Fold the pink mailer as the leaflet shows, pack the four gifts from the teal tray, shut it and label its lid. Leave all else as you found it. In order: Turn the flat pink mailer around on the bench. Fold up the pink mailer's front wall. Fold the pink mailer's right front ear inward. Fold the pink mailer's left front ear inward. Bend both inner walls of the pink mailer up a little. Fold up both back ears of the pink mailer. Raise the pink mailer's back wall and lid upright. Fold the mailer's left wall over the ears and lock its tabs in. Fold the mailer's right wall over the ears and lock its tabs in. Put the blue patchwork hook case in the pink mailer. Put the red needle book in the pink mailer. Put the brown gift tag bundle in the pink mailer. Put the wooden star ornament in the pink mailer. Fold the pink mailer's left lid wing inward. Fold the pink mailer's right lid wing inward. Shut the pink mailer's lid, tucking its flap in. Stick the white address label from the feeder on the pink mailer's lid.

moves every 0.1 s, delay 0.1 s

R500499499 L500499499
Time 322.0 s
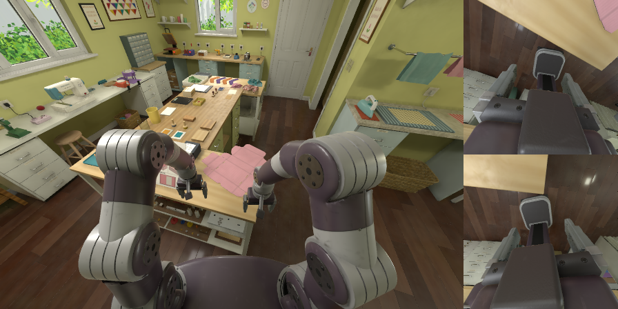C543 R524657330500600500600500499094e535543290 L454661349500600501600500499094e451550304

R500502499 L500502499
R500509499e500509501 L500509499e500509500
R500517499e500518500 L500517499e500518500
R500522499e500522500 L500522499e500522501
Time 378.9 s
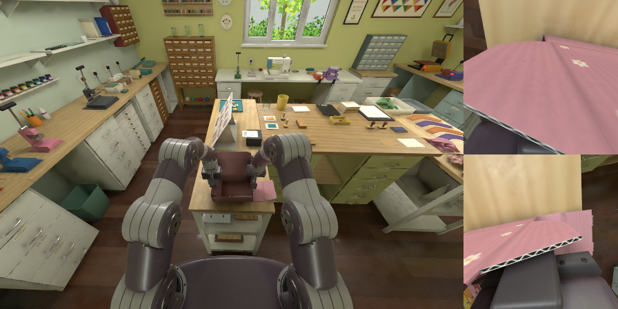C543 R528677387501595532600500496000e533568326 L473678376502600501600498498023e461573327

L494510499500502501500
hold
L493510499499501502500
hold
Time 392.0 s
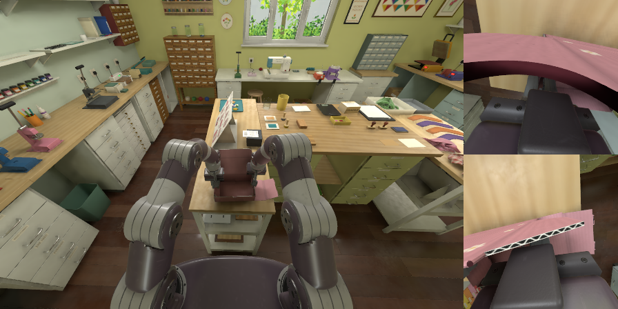C543 R529676389501595531600500496000e534568326 L476680375500600501600500501014e463574326

hold
hold
hold
hold
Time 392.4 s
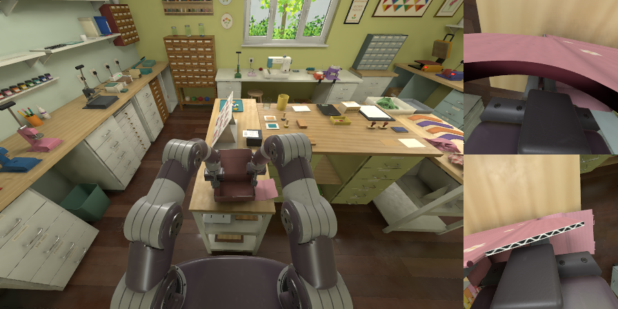C543 R529676389501595531600500496000e534568326 L476680375500600501600500501014e464574326

L498502498499500500490
hold
hold
hold
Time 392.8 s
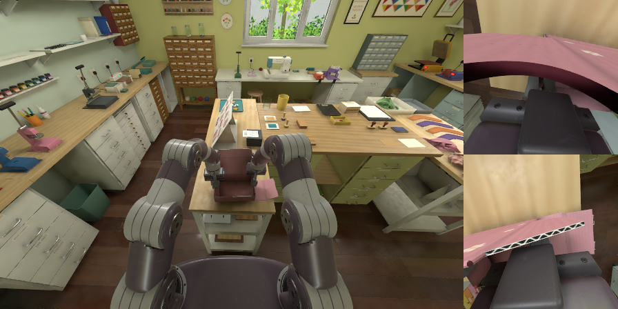C543 R529676389501595531600500496000e534568326 L476680375501600501600499502013e463574326

hold
hold
hold
hold
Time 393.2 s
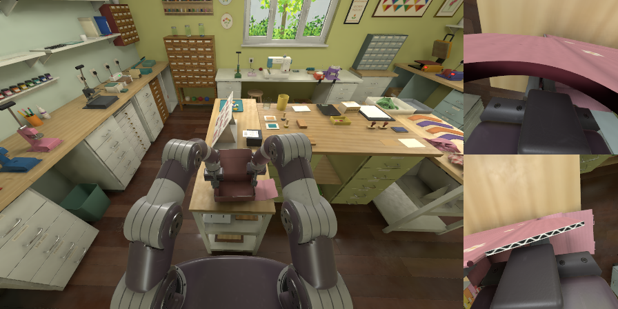C543 R529676389501595531600500496000e534568326 L475680375500600501600500502011e463574326

hold
hold
hold
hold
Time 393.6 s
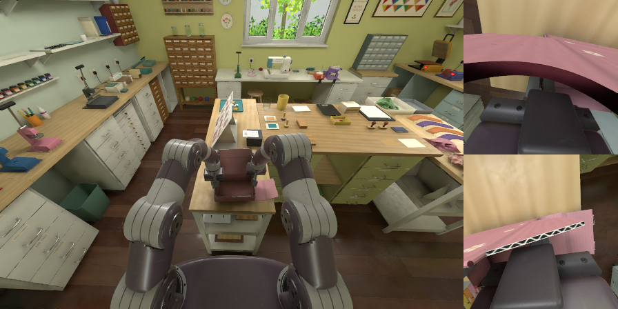C543 R529676389501595531600500496000e534568326 L475680375500600501600500502010e463574326

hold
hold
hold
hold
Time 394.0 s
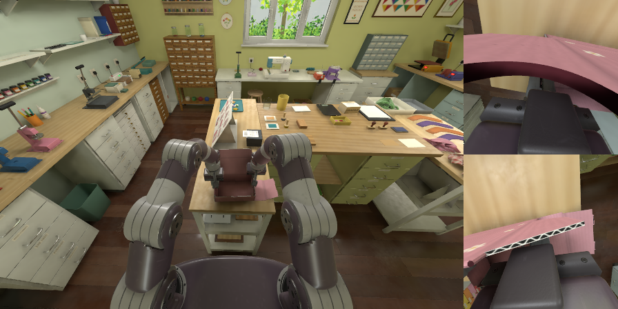C543 R529676389501595531600500496000e534568326 L475680375500600501600500502010e463574326

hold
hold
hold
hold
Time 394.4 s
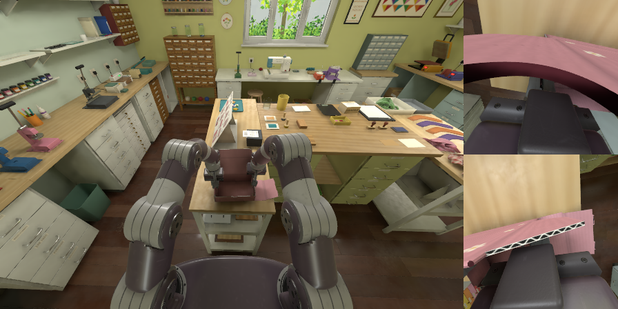C543 R529676389501595531600500496000e534568326 L475680375500600501600500502009e464574326

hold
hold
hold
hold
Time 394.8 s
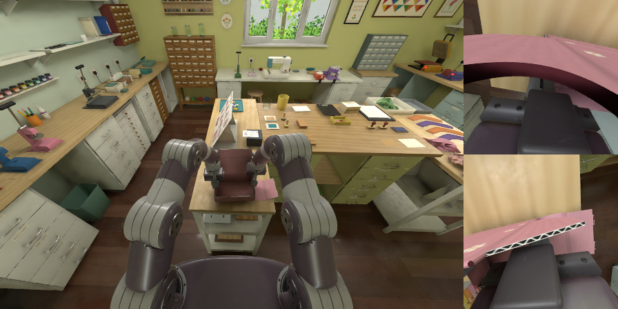C543 R529676389501595531600500496000e534568326 L475680375500600501600500502009e464574326

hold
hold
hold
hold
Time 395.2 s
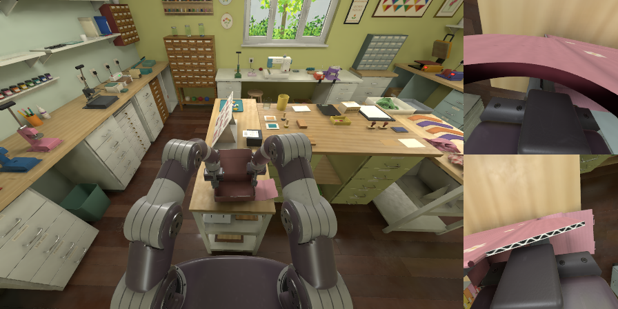C543 R529676389501595531600500496000e534568326 L475680375500600501600500502009e464574326

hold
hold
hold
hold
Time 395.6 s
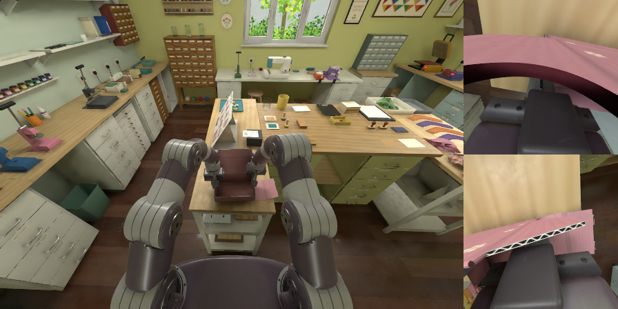C543 R529676389501595531600500496000e534568326 L475680375500600501600500502009e464574326

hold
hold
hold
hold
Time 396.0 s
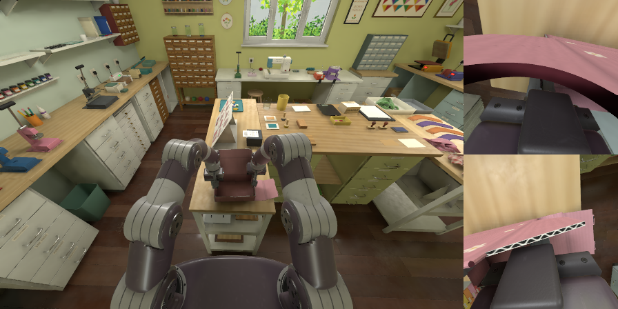C543 R529676389501595531600500496000e534568326 L475680375500600501600500502008e464574326

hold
L500504498500501500504
L500507498
L499509498
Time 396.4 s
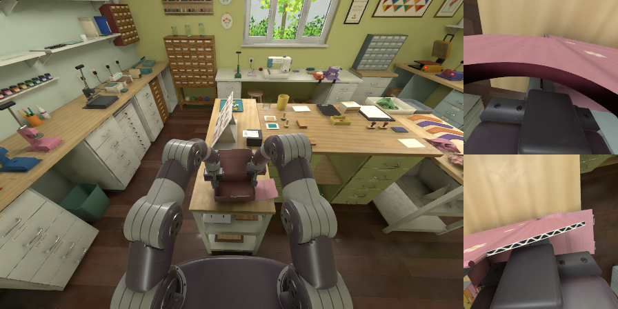C543 R529677389501595531600500496000e534568326 L475680375500600501600500502009e464574326

L499512498
L499515498499500501500
L500516498
hold
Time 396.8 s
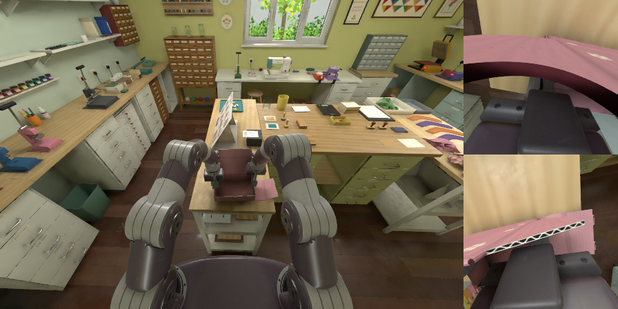C543 R529677389501595531600500496000e534569327 L475682376500600501600500502009e463575328

hold
hold
L500514497499501500508
L500515497
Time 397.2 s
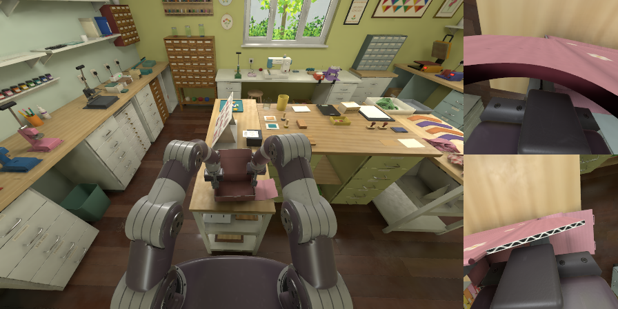C543 R529676390501595532600500496000e534569327 L475682376500600501600500502008e464575328

hold
hold
hold
hold
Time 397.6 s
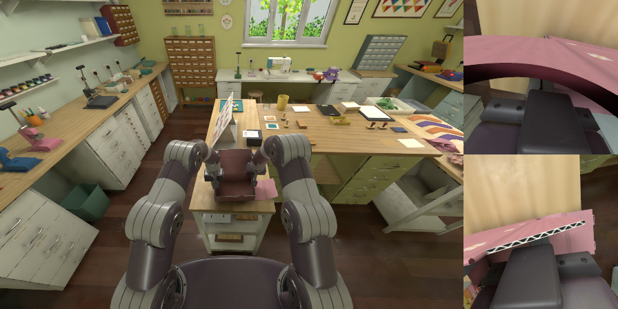C543 R529677390501595532600500496000e534569327 L475682376500600501600500502009e464575328

L500515497
hold
hold
hold
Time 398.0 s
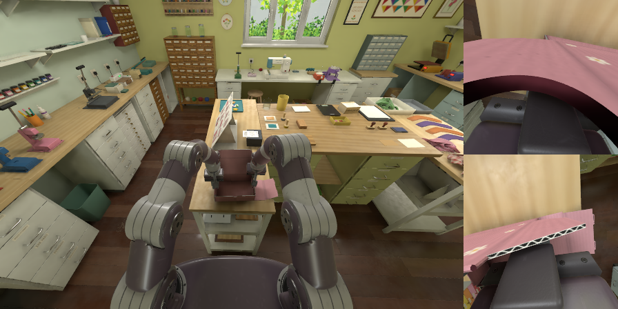C543 R529677389501595531600500496000e534569327 L475682376500600501600500501009e464575328

hold
hold
hold
hold
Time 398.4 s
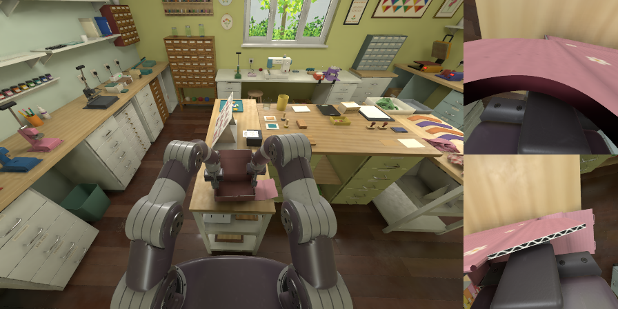C543 R529677389501595531600500496000e534569327 L475682376500600501600500501009e464575328

hold
hold
hold
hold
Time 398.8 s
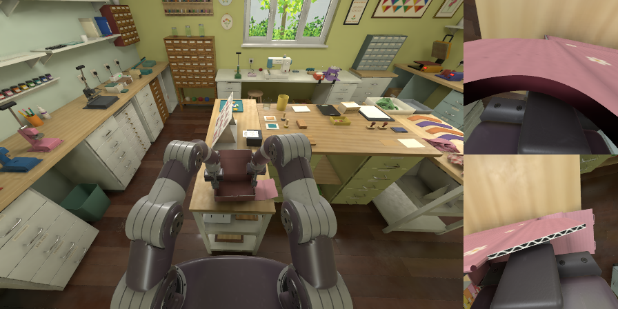C543 R529677389501595531600500496000e534569327 L475682376500600501600500501009e464575328

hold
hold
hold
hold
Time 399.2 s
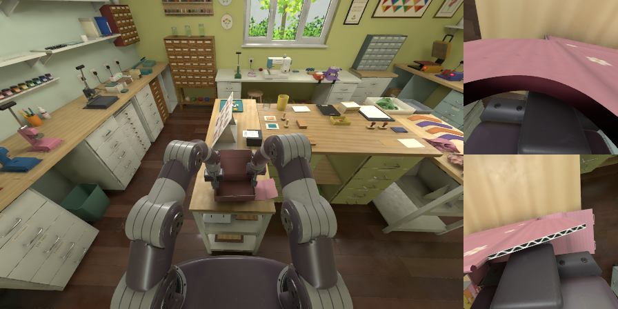C543 R529677389501595531600500496000e534569327 L475682376500600501600500501009e464575328

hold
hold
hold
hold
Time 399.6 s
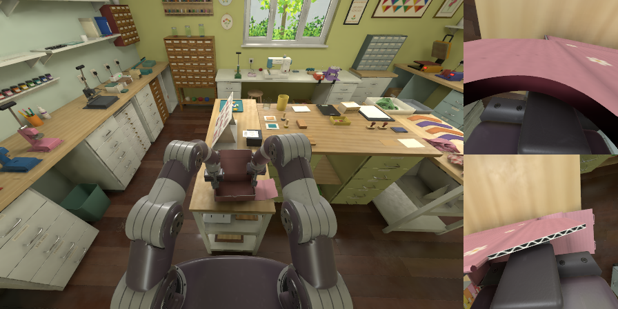C543 R529677389501595531600500496000e534569327 L475682376500600501600500501009e464575328

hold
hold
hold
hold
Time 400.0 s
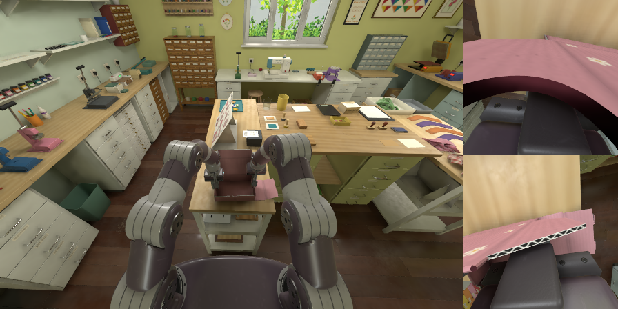C543 R529677389501595531600500496000e534569327 L475682376500600501600500501010e464575328

R499501501
R497499500
R495498500
R498497500499500501500
R515490496496499504500
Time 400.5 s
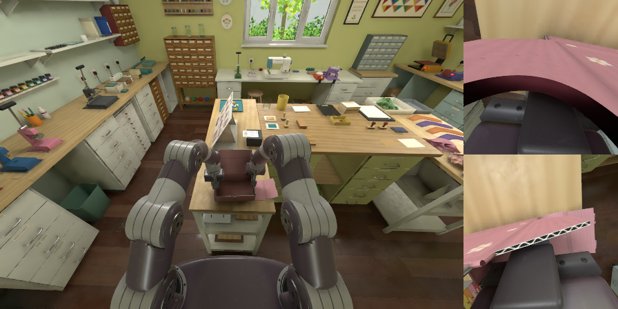C543 R527676389501595531600500496000e533568326 L475682376500600501600500501010e464575328

R533484490493497507500
R546492486492496508500
R554505485492496508500
R556516490492497509500
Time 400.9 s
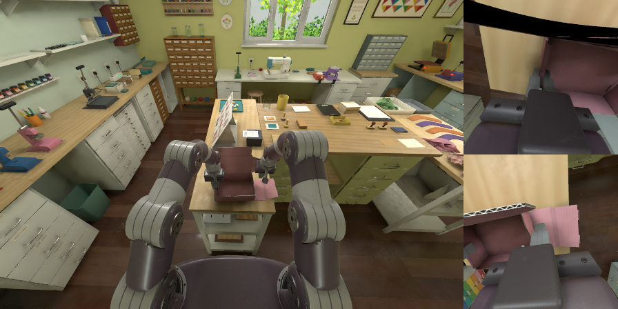C543 R540672385492597523600508499000e544565325 L475682376500600501600500501010e464575328

R552524495492497508500
R541529498492497507500 L499513497499500500508
R529529499494498506500
R514526500496498504500
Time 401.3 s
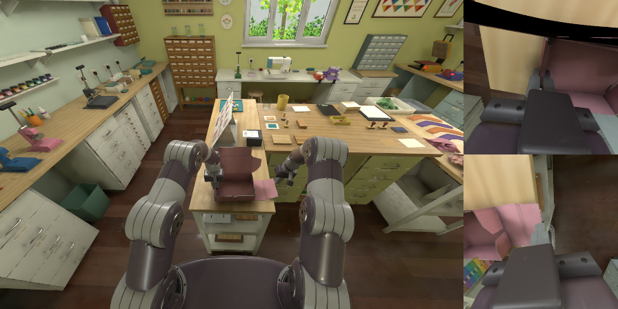C543 R562681381479597510598521502000e561575329 L475682376500600501600500501010e463575328

R502521500497499502500
R497512500
hold
R499500501500500500500
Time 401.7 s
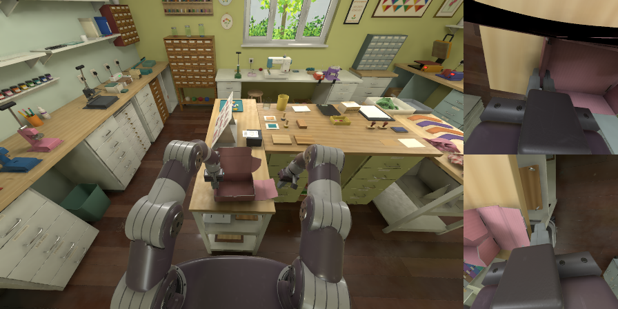C543 R565691380474596505597526503000e565584332 L475682375500600501600500501010e463575328

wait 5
R499500501
hold
hold
R492501496502500500500
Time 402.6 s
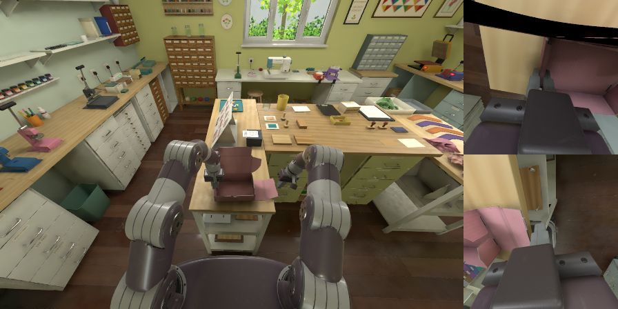C543 R565691381474596505597526503000e565585332 L475682376500600501600500501010e463575328

R484498493504499500500
R479483495502499503500
R475468498500499505500
R469466498499499506500
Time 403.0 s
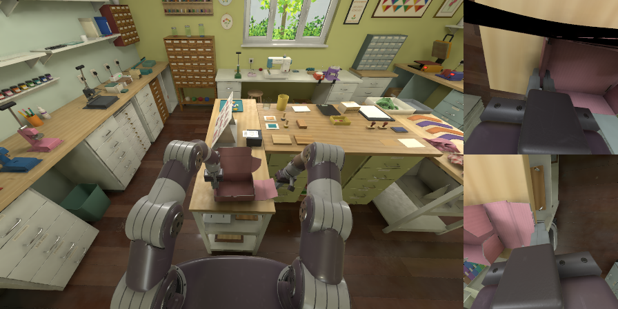C543 R560688379472596508596527505000e563579331 L475682376500600501600500501010e463575328

R464471498499500506514
R463477499500500506508
R464483499500499507528
R469494499499498509500
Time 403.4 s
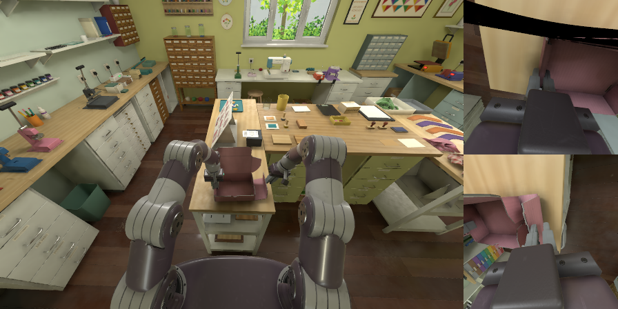C543 R545674378465593508594535505014e556570327 L475682376500600501600500501010e463575328

R474505500499499509525
R480511500499499509500
R485511500500499507500
R489507499
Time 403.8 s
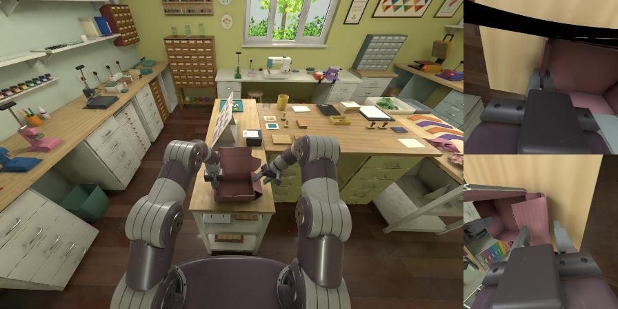C543 R534675378453588507588546506052e554572328 L475682376500600501600500501010e463575328

R491502498499500499491
R490501497499500495500
R488502497498500492487
R489505497496501488500
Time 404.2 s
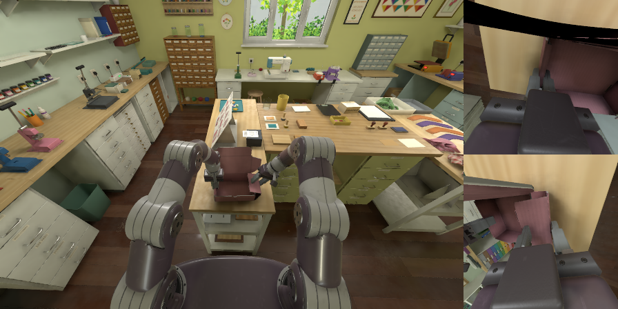C543 R530676377454588507589546506043e551572329 L475682376500600501600500501010e463575328

R491508498496501486500
R494507499498500491500
hold
hold
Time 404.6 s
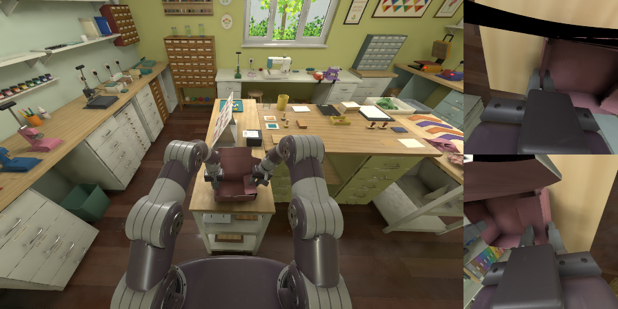C543 R526678376468595503595532503031e544571329 L475682376500600501600500501010e464575328

hold
R500504501498500494495
R501507501497500490487
R501508501498500489500
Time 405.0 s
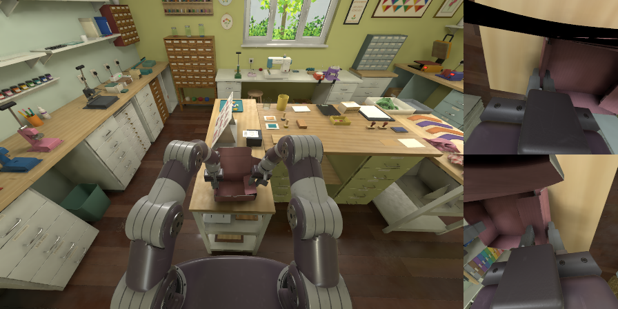C543 R526679376472596502596528503028e542572329 L475682376500600501600500501010e463575328

R502507500499500490481
R503505500500500489500
R503505500500500487500
R503505500500500488500
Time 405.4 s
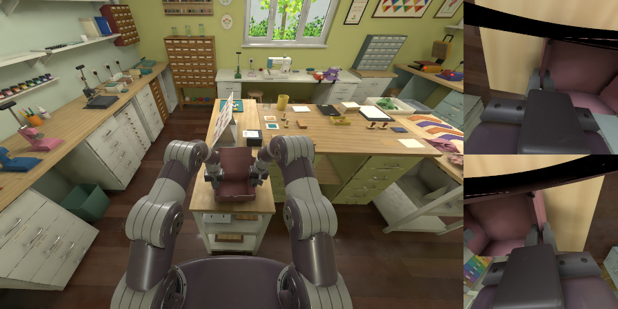C543 R527680377488599500599512502013e538572329 L475682376500600501600500501010e464576328

R503504500500499491500
hold
hold
hold
